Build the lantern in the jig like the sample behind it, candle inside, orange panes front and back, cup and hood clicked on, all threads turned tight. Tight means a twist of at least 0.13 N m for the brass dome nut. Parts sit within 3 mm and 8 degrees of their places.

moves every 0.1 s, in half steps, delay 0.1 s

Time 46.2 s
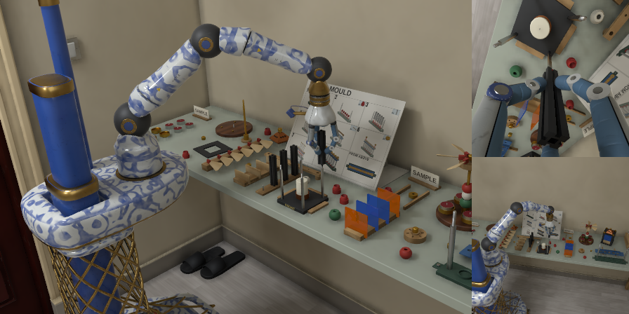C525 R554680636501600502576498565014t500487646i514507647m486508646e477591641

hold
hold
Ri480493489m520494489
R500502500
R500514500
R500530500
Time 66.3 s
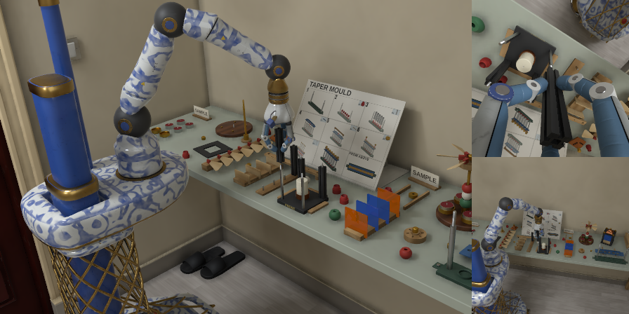C525 R523677638497600502434497575014t500488645i515509646m486508646e455573635

R500514500
R500512500
R500512500
hold
hold
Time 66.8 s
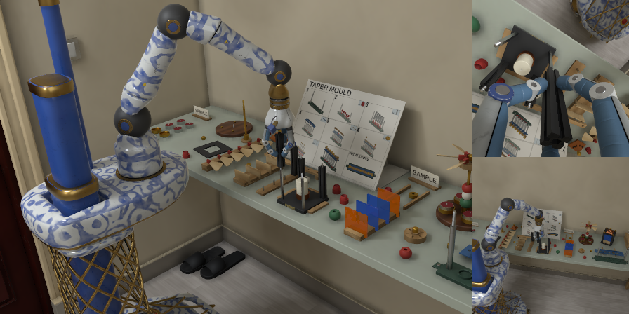C525 R523680638497600502434497575014t500488645i515509646m486508646e456574634

hold
R500514500
R500532500
R500554500t500509495i481494490m520493489
R500568500
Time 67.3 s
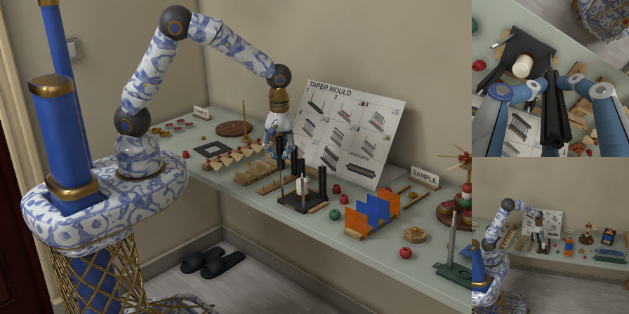C525 R523685638497600502434497575014t500488645i515509646m486508646e460576634

R500576500
R500578500t500508496m519493490
R500570500
R500558500
R500540500
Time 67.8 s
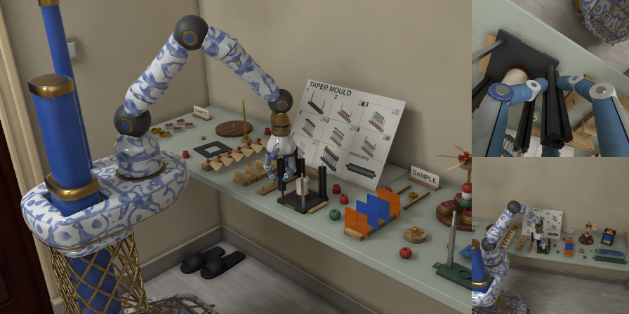C525 R523704638497600502434496575014t500488645i515509646m486508646e470584632

R500526500t500506497i486495493m515495492
Rt500502499i495498498m505498498
R500502500t500499500i501500500m499500500
R500500500500498500500t500499500i501501500m499501500
Rt500498500i501501500m499501500
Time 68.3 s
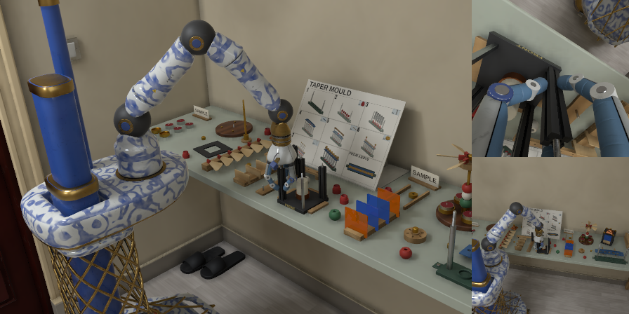C525 R523709638497600502434497575017t500487645i516509646m485508646e471586632

Rt500498500i501501500m499501500
Rt500493500i505503500m496503500
Rt500492501i505503500m495503500
Rt500493501
R500500500t500496501i501500500
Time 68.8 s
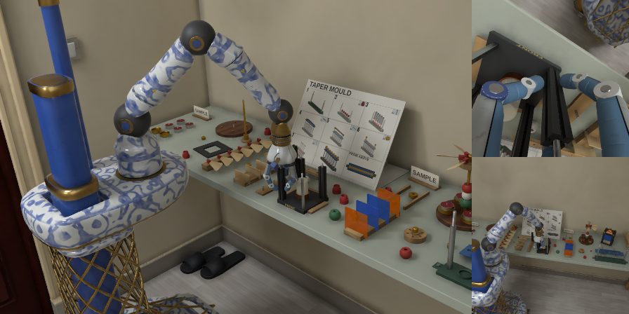C525 R523709638497600502433496574029t500479646i521512646m481511646e471586632

hold
hold
R500484500t500499500
R500466500
R499442501
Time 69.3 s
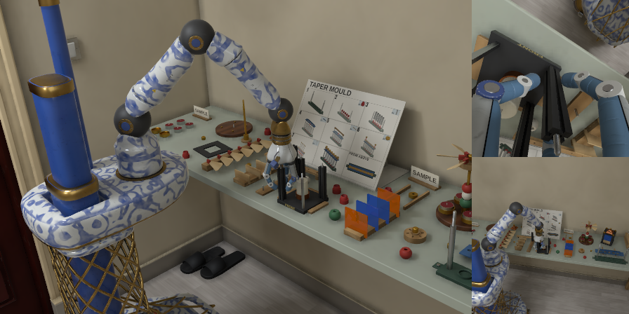C525 R523706638497600502433497574032t500476646i521512646m479512646e470584632

R499422501500502500500
R500406503500504500500
R502400506500508500500t500499500m499501500
R506416522499522501500
R510442539500538503500
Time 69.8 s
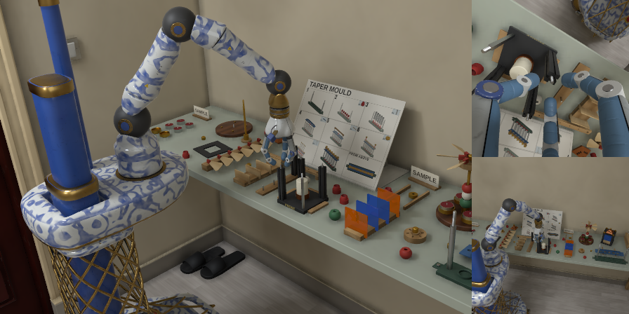C525 R524683640498600502440497580033t500475646i521512646m479513646e458575635

R516472560500560503500
R521498575499578501500
R523516589497592500500
R524524596497600500500
R524526596499600499500i501501501
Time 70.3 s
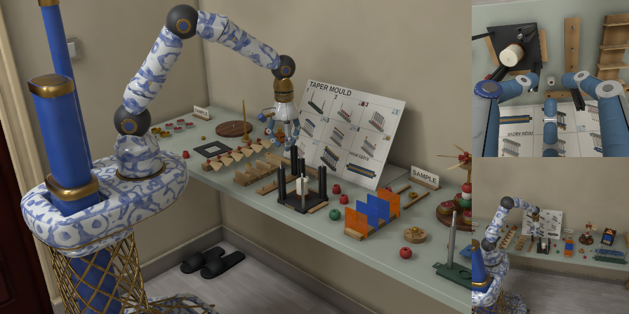C525 R530682660498600501508499600034t500475646i521512646m478513646e462577647

R524526594499598499500
R521522581499586499500
R517520568500572500500
R513514547501552499500
R508508530500534497500
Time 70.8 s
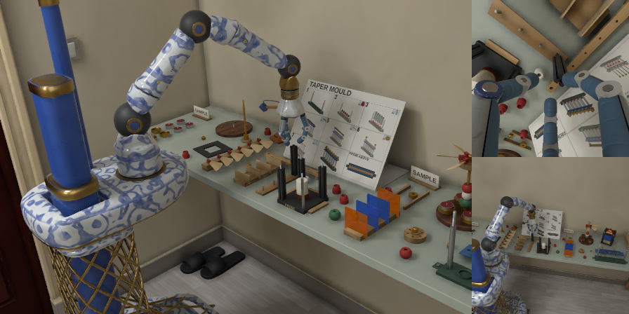C525 R535688680499600500571501570035t500475646i522513647m478513646e468584661

R503502516500516497500
R501500504500506500500
R500500500
hold
R499502499
R499512499500498500500
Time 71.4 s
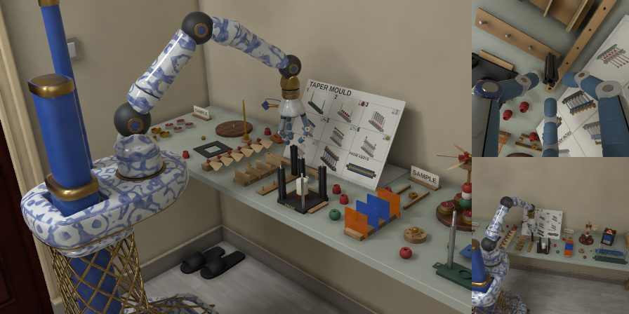C525 R536688682499600500577500564035t500475646i522513647m478513646e468585663

R500526500
R501546501
R503562500501498499500
R501570499
R501566499500498500500
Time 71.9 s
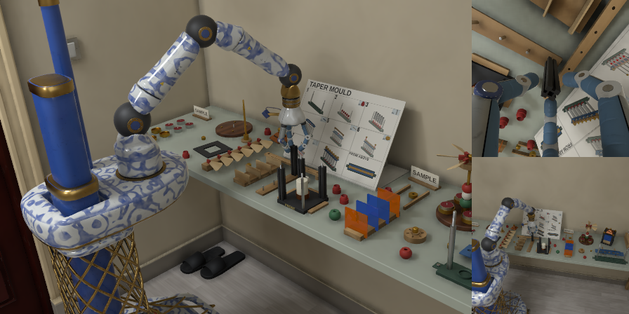C525 R536700682500600500576500565035t500475646i522513647m478513646e473590664

R500552500
R500534500
R499516499
hold
hold
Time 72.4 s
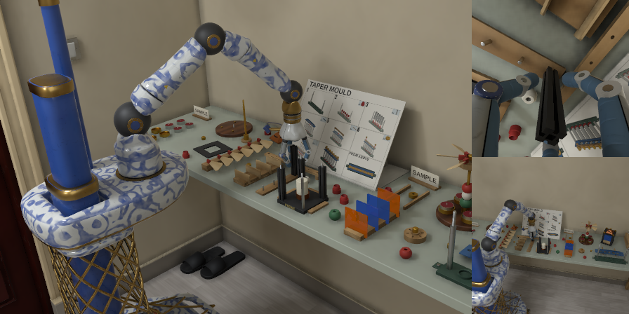C525 R536710682499600500575500566035t500475646i522513647m478513646e477595665

R500500500t500502500i497498500m502499500
Rt500504500i495497500m504498500
Rt500504500
Rt500504500i495497499m504497500
Rt500504500i495497499m504497500
Rt500504500i495497500m504497500
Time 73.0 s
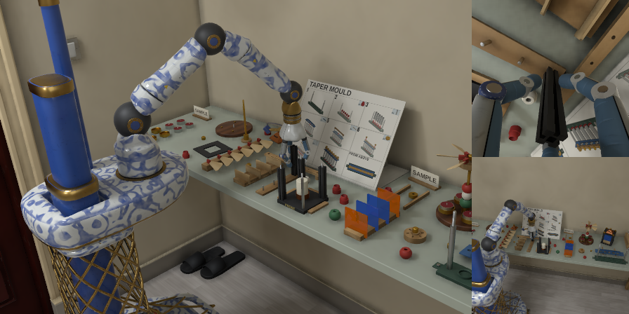C525 R536710682499600500575500566024t500480646i517510647m482510646e477595665

Rt500504500m504498500
Rt500504500i501501500m500501500
Rt500504500
Rt500499500i497499499m503499499
Rt500504498i489494496m510494496
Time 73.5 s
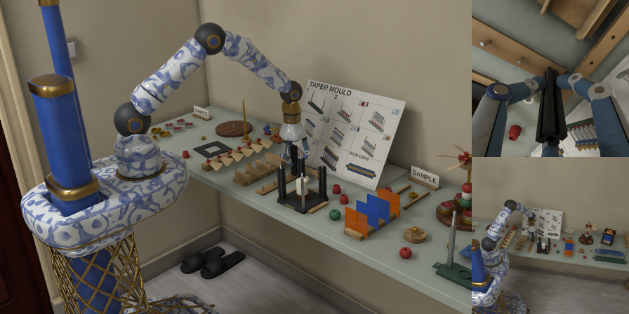C525 R536710682499600500575500566019t500486647i516509647m483510647e477595665

Rt500509495i483491492m516490491
Rt500513493i480489489m519489489
Rm519491489
Ri482491489m519492490
hold
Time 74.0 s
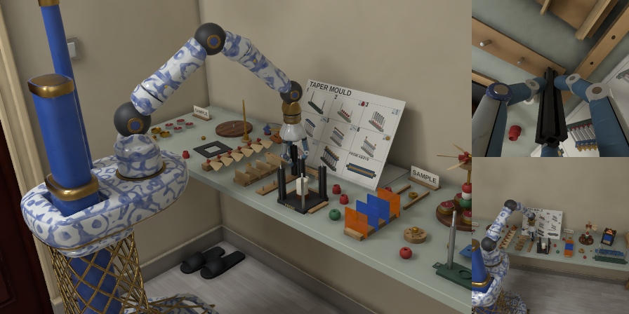C525 R536710682499600500575500566014t500486645i513507646m485507646e477595665

hold
R500490500501496499500
R499478501503494497500
R497460500
R500440500500498500500
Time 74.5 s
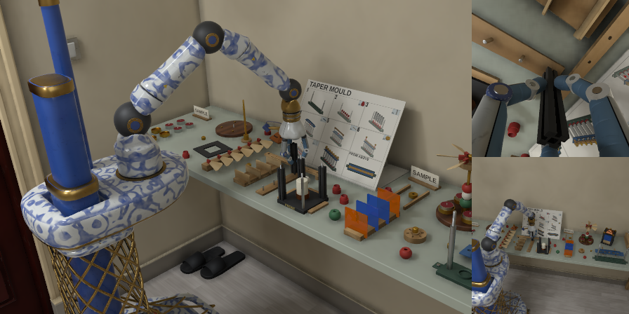C525 R536705682501600502573498568014t500487645i513507646m485507646e475592664

R500418500
R500400497501502501500
R501398486501510501500
R502406472499520501500
R503428452499536501500
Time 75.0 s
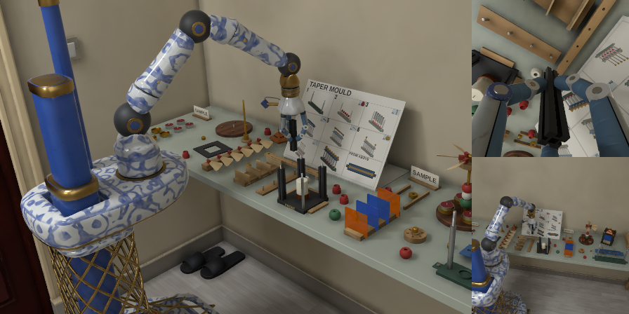C525 R536681679501600502578499562014t500487645i513507646m485507646e466582660

R504450432499552501500t500511495m519493490
R506476404501570501500
R507492387501584501500
R507500376499592501500
R506502374499594501500
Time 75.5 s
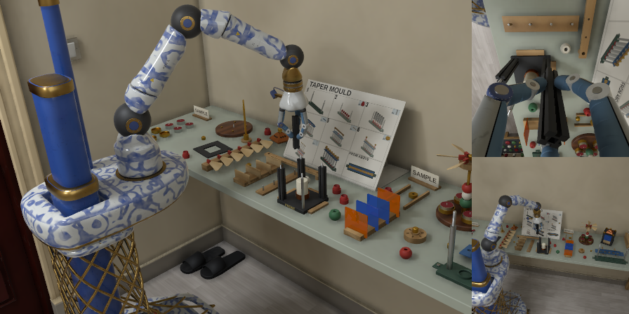C525 R537675653500600501600500501014t500487645i514507646m485508646e463578654

R507504379499592501500
R506502390500584500500
R507502408499570499500
R504502427499556499500i481492489m520493490
R502500448499540501500
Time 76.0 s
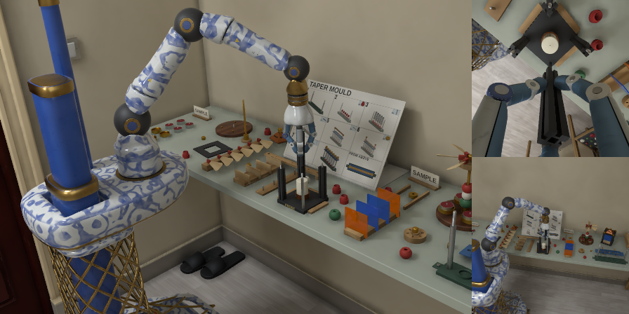C525 R538676626501600501576500435014t500487645i514507646m485508646e466580648

R502500466499526501500
R501500483499512499500
hold
R500498500
hold
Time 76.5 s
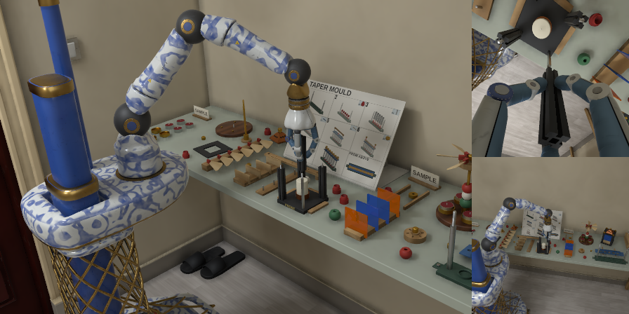C525 R538676622501600500568499427014t500487645i514507646m485508646e467581647

R500502500
R497506503497502500500
R497512503496504498500
R497514503497504497500
R497514500
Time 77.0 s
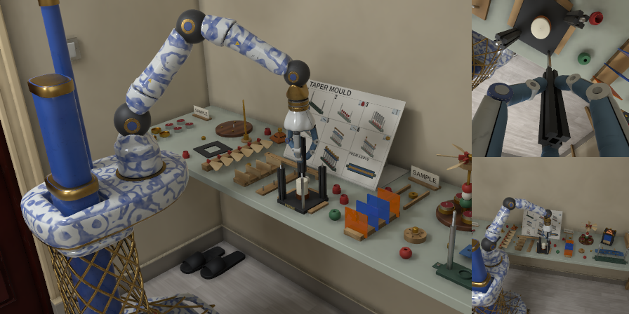C525 R537678622502600498566497425014t500487645i514507646m485508646e467581648

R499512499
R500510500t500510495i480492488m520493489
hold
hold
R500500500
hold
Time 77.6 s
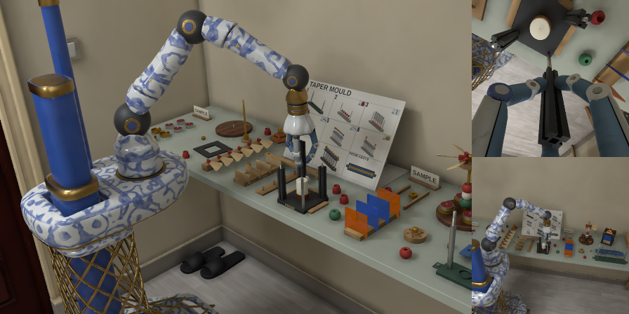C525 R537680622502600498566497425014t500487645i514507646m485508646e467581648

R500502500
R500514500
R500532500
R500552500
R500568500
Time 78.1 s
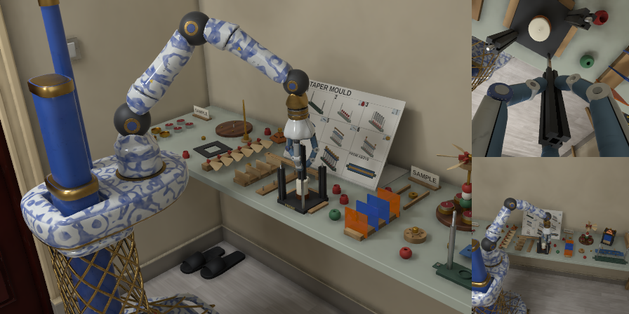C525 R537687622502600498566497425014t500487645i514507646m485508646e470584648

R500576500
R500576500
R500570500
R500558500
R500540500
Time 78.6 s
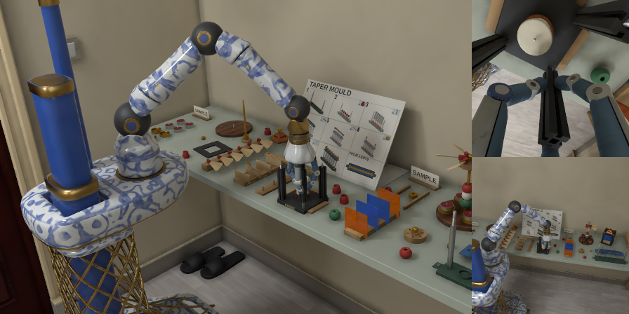C525 R537705622502600498566497425014t500487645i513507646m485508646e478592647

R500526500t500507497i484494492m516494492
Rt500502499i494498498m506498498
R500504500500500500500t500499500i501500500m499500500
Rt500499500i501501500m499501500
Rt500498500i501501500m499501500
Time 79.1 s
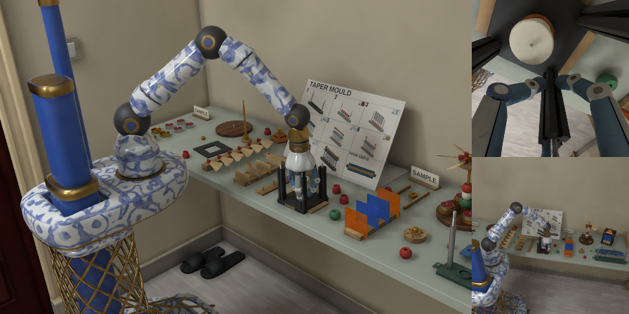C525 R537709622502600498566497425018t500486646i515508647m484508647e479593647

Rt500498500i501501500m499501500
Rt500494500i505503500m496503500
Rt500493500i506504499m495504499
Rt500494501i504503500m497503500
Ri502502500m499501500
hold
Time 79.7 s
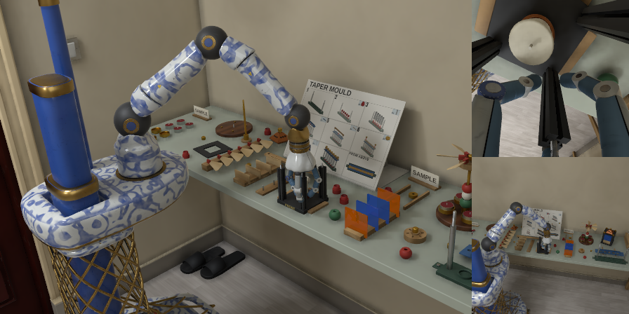C525 R537709622502600498566497425031t500477647i521512647m479512647e479593647

Rt500499500
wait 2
R500484500
R500468500
R500448500
R499430501
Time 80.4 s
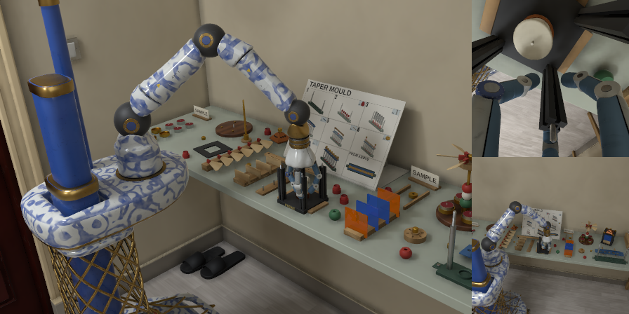C525 R537703622502600498566497425032t500476646i521512647m479512647e477590647

R499410501
R497402503500498500500t500502500i498499500m502499500
R489414512500490500500t500504499i495497498m505497498
R479436524500480503500t500501500i498499500m501499500
R465464542500466503500
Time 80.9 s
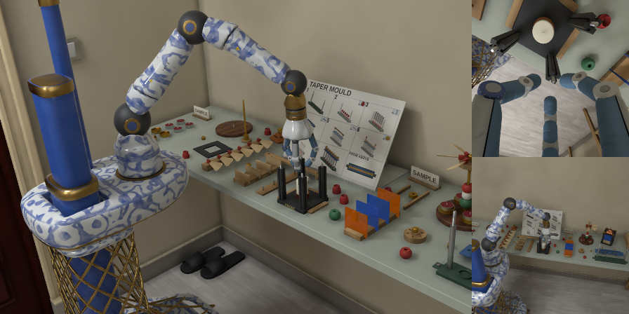C525 R535681625503600498572497430025t500479646i518510646m482510646e466580649

R453488555500454503500i501501501
R438506571500442503500
R427514584500432503500
R422518590500428503500
R419520593500426503500
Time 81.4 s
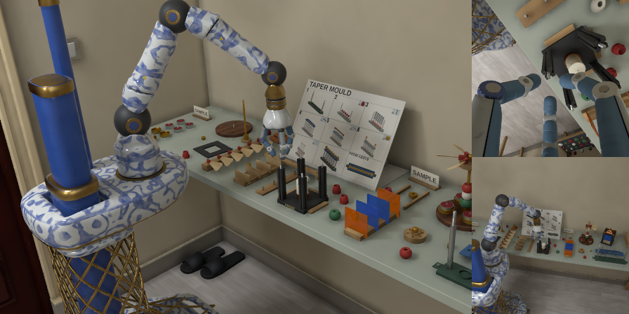C525 R519682645502600499597498478028t500478646i519511647m481511646e452572652

R418522594500422503500
R418522594501422504500
R421522592501426504500
R427528586501432504500
R439542570501444501500
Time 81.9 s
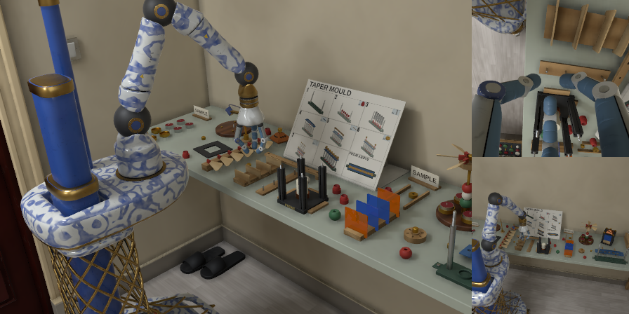C525 R498689669500600500589500545028t500478646i519511647m481511646e443568655

R454558554501456501500
R473568532501474501500
R486568518501486501500
R494554508
R497536503
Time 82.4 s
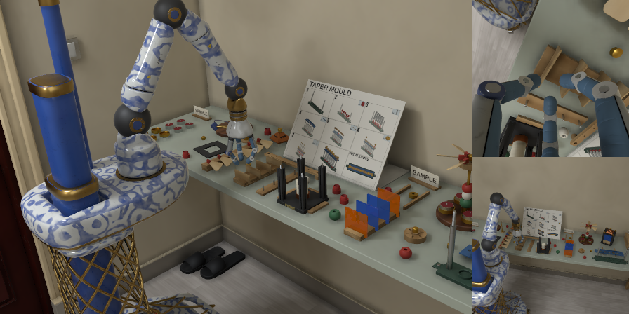C525 R491705678499600500576501565028t500478646i519511647m481511646e452573662

R499518499
hold
hold
hold
R500514500500498500500
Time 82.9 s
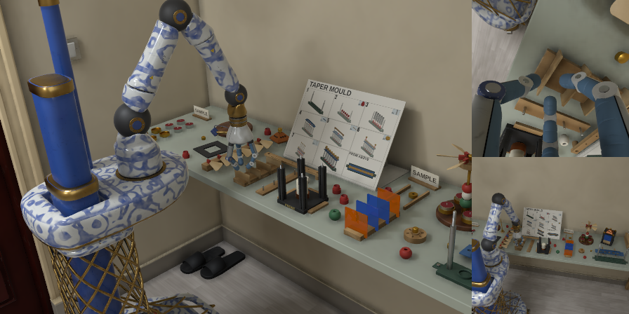C525 R491707678499600500576500564028t500478646i519511647m481511646e454574662

R500528500
R501534499
R500530497501500499500
R499518499
hold
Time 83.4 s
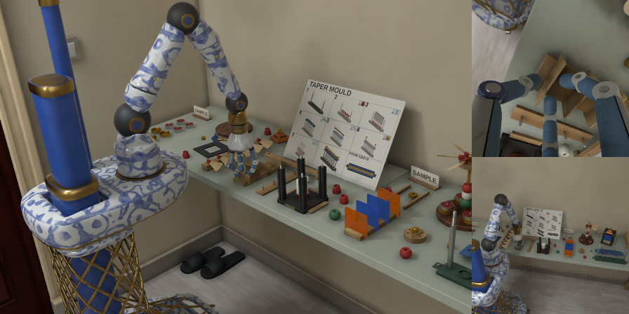C525 R491714677500600501576500565028t500478646i519511647m481511646e459578664

R500500500
Rt500502500i497498500m502499500
Rt500504500i496497500m504498500
Rt500505500i495497500m504498500
Rt500505500i495497500m504498500
Rt500504500i495497500m504498500
